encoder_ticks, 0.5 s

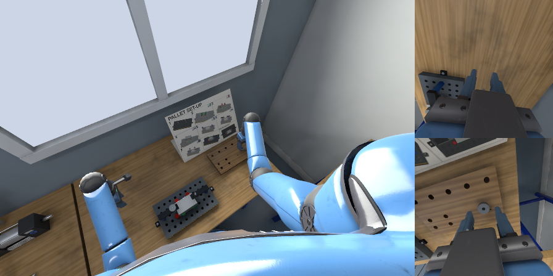R joints 18 23 67 0 -90 -30, 552 -367 72, 0 0 -100, 21 -98 0, 50. L joints 15 -3 111 0 -108 92, 398 302 121, -1 0 -100, 95 30 -1, 34. Torso joints 845. Base. Camera 100 -20 901, 55 -16 -82, -27 -96 0
2250,2315,2808,2049,1020,1710,50,2221,2011,3306,2047,823,3097,34,845,0,0,2048

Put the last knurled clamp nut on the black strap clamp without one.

2248,2320,2773,2048,1051,1714,50,2222,2011,3306,2047,822,3097,34,845,0,0,2048
